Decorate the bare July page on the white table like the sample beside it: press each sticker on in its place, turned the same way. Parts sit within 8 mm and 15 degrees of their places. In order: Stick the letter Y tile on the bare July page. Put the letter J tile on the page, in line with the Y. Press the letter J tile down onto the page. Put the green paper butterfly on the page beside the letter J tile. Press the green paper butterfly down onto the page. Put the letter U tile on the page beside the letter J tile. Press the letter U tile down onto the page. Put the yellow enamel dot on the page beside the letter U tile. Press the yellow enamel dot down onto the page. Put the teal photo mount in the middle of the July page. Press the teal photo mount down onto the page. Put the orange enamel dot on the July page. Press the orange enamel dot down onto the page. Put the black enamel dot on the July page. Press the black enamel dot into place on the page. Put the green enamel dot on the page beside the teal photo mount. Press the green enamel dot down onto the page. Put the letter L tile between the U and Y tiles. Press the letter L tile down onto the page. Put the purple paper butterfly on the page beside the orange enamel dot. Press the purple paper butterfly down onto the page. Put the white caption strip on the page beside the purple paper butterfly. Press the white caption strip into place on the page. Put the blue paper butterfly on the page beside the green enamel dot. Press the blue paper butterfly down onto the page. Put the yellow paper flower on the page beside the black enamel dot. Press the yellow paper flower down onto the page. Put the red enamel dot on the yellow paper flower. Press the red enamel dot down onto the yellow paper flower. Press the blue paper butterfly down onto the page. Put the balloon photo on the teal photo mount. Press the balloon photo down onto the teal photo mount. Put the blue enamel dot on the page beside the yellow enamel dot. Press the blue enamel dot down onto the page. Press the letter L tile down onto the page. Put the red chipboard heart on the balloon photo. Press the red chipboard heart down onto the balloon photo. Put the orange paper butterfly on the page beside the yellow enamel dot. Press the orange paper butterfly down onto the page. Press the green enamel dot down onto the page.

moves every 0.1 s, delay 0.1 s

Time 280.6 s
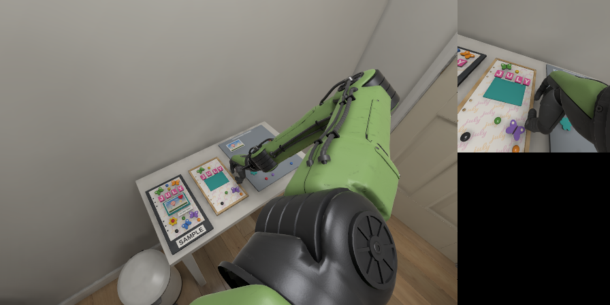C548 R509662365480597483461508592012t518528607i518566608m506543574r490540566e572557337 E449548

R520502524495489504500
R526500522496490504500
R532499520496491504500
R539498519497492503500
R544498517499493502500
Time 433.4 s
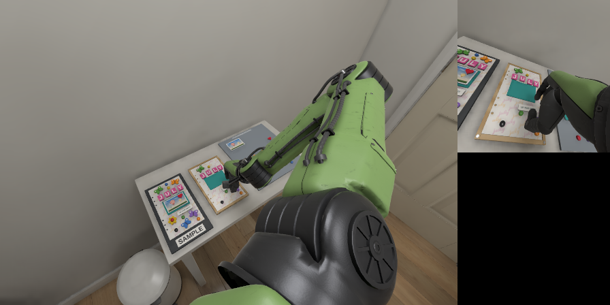C548 R502653348487599496470500595012t518528606i517567608m507543574r490540566e567553340 E449548

hold
hold
hold
R499500499
hold
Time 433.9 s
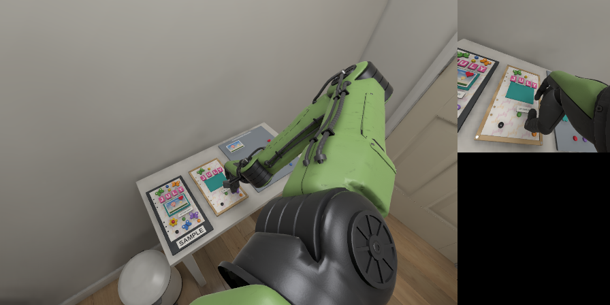C548 R502653348487599495470501595012t518528606i517567608m507543574r490540566e568553340 E449548

R500499500501499499500
R501499501503497498500
R503501503503494496500
R505505504504491494500
R507509506504487492500
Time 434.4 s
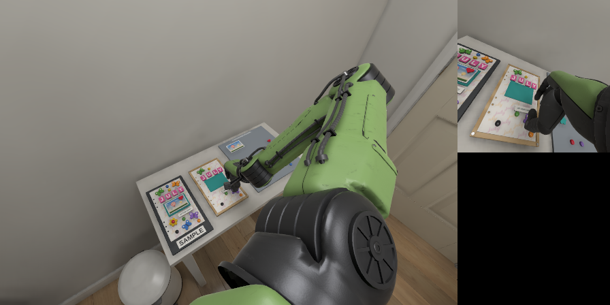C548 R503653350492600498463499593012t518528606i517567608m507543574r490540566e568554339 E449548

R509512507503485492500
R511515508501483493500
R512517507500482494500
R512516506500484495500
R510515505499486497500
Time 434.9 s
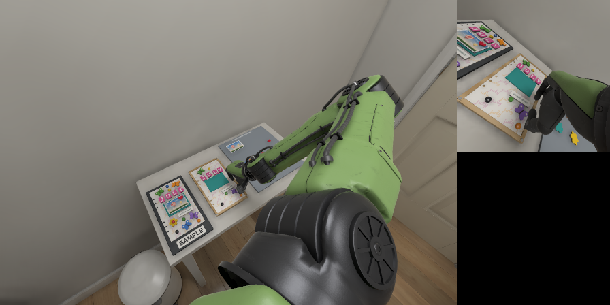C548 R510662354506600501435503576012t518528606i517567608m507543574r490540566e574559335 E449548

R508512504498489499500
R506508502498494500500
R503504500499497500500
R501502500
hold
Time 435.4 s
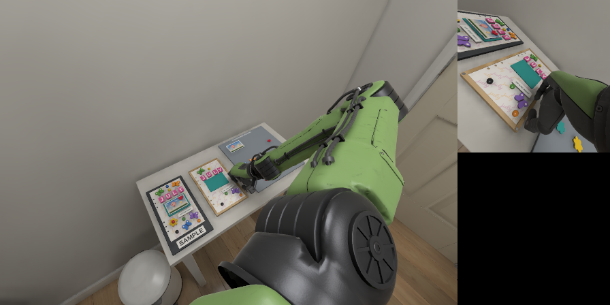C548 R513666355507600500427505568012t518528606i517567608m507543574r490540566e576560334 E449548

hold
hold
R500503500496498504500
R500506500493497508500
R501506500495497508500
R500504499499497506500
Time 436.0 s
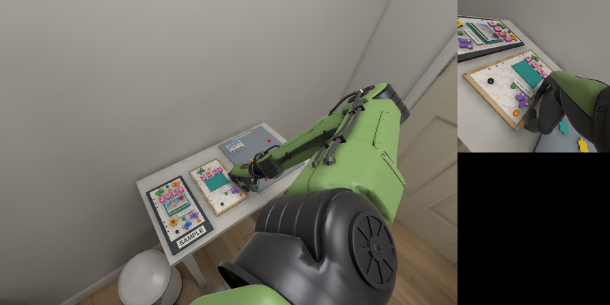C548 R513668355500600494425504566012t518528606i517567608m507543574r490540566e579563331 E449548

R498502499501498504500
R498500499501499502500
R499500499
hold
hold
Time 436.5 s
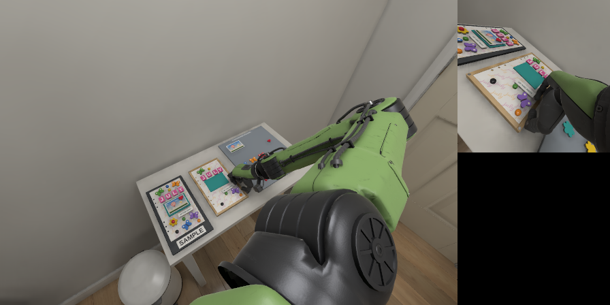C548 R512668354495600494423500563012t518528606i517567608m507543574r490540566e581566328 E449548

R499500500
R499500500500500501500
hold
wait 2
R500500499
hold
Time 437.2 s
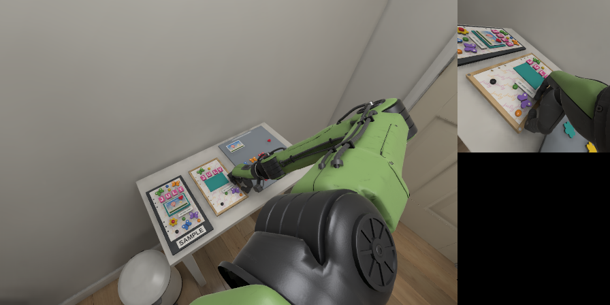C548 R512668354494600494423499563012t518528606i517567608m507543574r490540566e581566328 E449548

R499499499
hold
hold
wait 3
R500500499501500501500
hold
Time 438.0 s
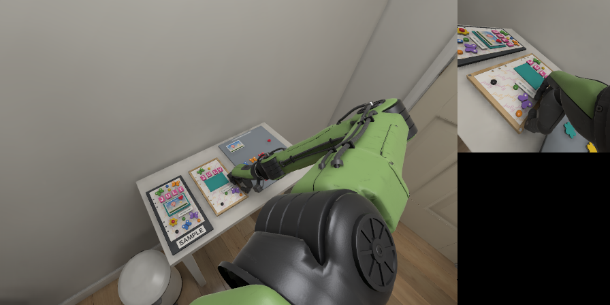C548 R512668354494600494423499564012t518528606i517567608m507543574r490540566e581566328 E449548

R500500500500500500500
hold
hold
hold
hold
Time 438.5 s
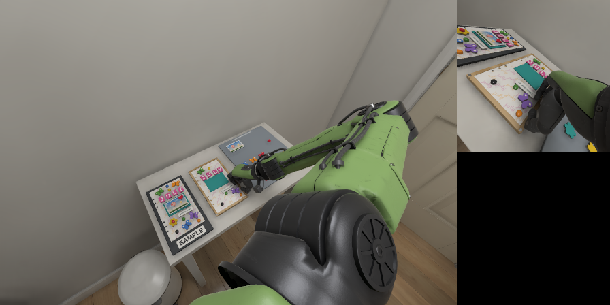C548 R512668354494600494423499563012t518528606i517567608m507543574r490540566e582567327 E449548

hold
hold
R499500499
hold
hold
hold
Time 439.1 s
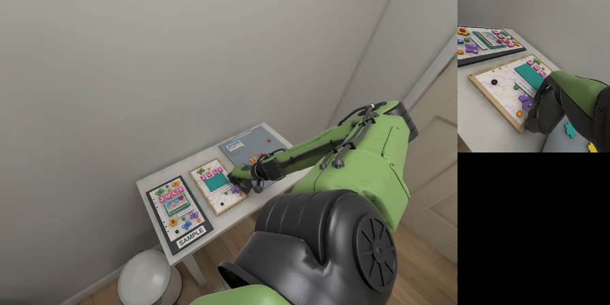C548 R512668354493600494423498563012t518528606i517567608m507543574r490540566e582567327 E449548

R501500501
R502499502500501498500
R501496501500504495500
R499492499501507492500
R496491497502507494500
R493491496502506497500
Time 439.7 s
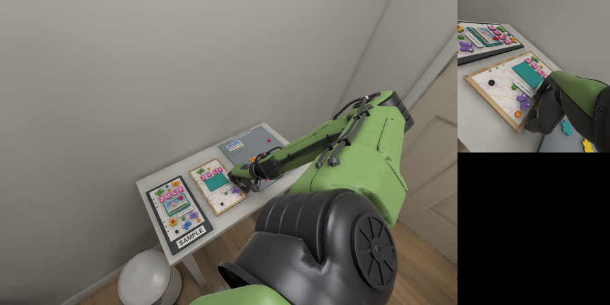C548 R512667354500600495427503568012t518528606i517567608m507543574r490540566e578562332 E449548

R491487494502507498500
R488484492502509499500
R487483490501510501500
R487484490501510503500
R491489492499507503500
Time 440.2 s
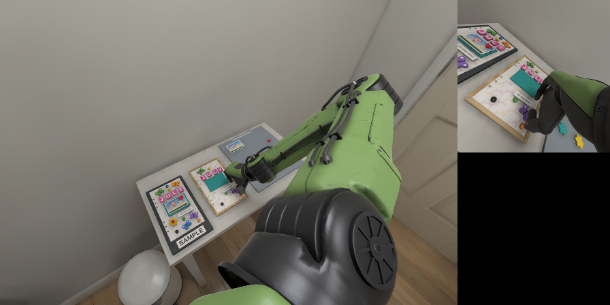C548 R506659350502600498439502579012t518528606i517567608m507543574r490540566e572557337 E449548

R496495494498504503500
R498499497498502502500
hold
hold
hold
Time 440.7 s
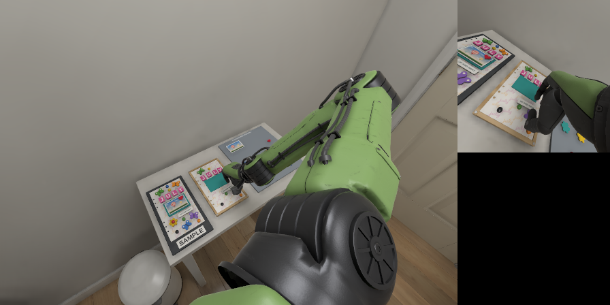C548 R504657348498600496444502583012t518528606i517567608m507543574r490540566e572557337 E449548

hold
R500502500e499502501
R500509500e499509501
R500516500e499516501
R499520500e499520500
R499517500e499517501
